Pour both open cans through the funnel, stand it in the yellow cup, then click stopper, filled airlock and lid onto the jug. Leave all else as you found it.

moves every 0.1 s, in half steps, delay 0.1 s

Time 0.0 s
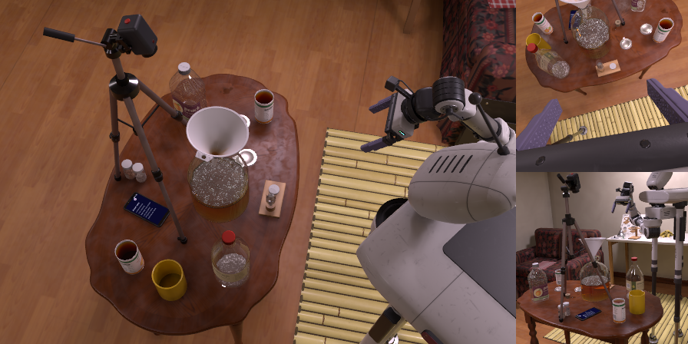C560 R568784450440579517527500596110e660808440

hold
R500494500
R500480500e500480500
R500464500e500464500
R500452500e500452500
R500456500e500454500
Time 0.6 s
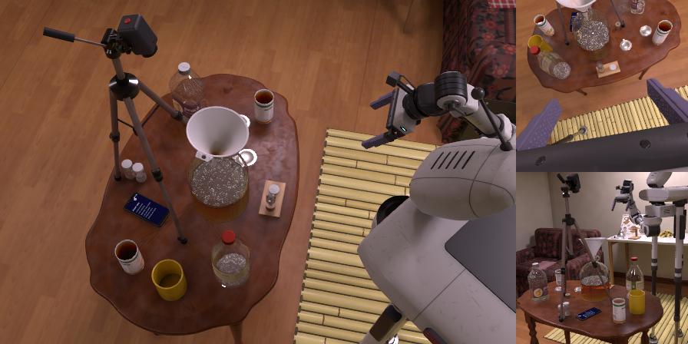C560 R568779450440579517527500596110e660804440

R500462500e502462500
R500480500
hold
hold
hold
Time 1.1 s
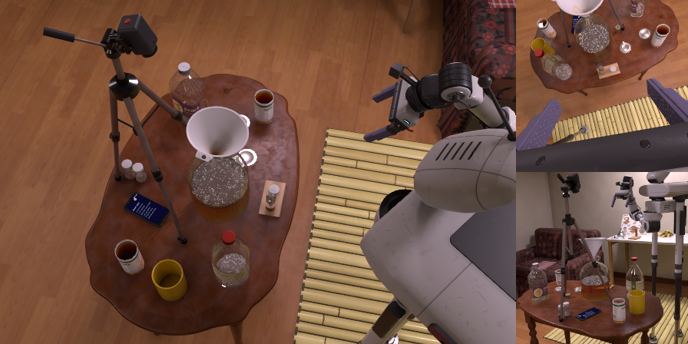C560 R568773450440579517527500596110e660797440

hold
R492512512500502500500
R483530526
R470552545500506502500
R463568561501510504500
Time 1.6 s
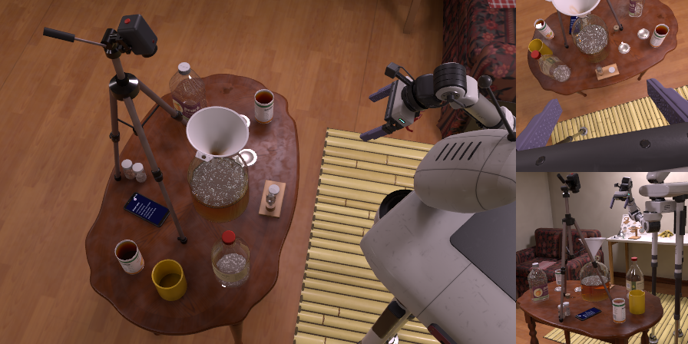C560 R566777453441579517528500596110e660798441

R456580572503514504500
R451586579503514504500
R449590582503516505500
R449590582503516505500
R447590582503516505500
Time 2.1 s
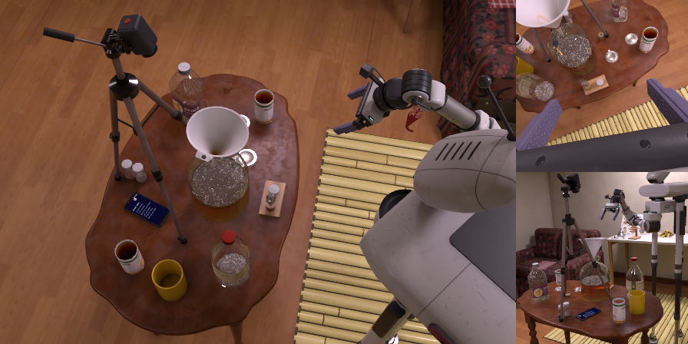C560 R555797472441576525539500592110e658810446

R447590582503516505500
R448590584504516507500
R450590584506514507500
R450590584506514507500
R448588584505514505500
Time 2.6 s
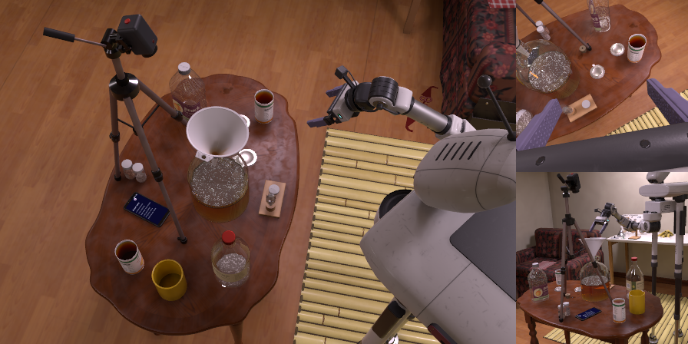C560 R542820494441573534551500586110e652822452

R448588584505516505500
R448588584505516505500
R448590584506516507500
R448588586506516507500
R450590586505516505500
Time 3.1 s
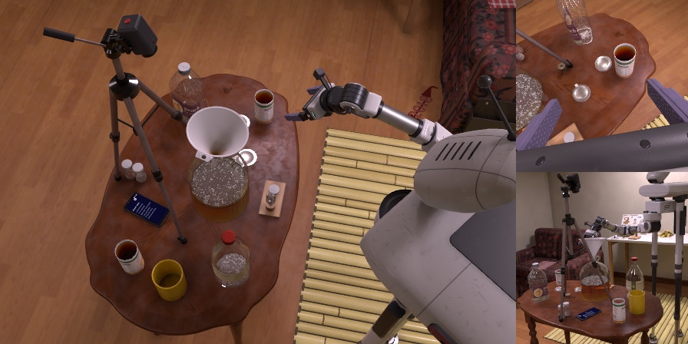C560 R528844517443568545562500578110e640837459

R450588586505516505500
R450590586505518505500
R450588586505518503500
R453584579503516504500
R460574572503512504500
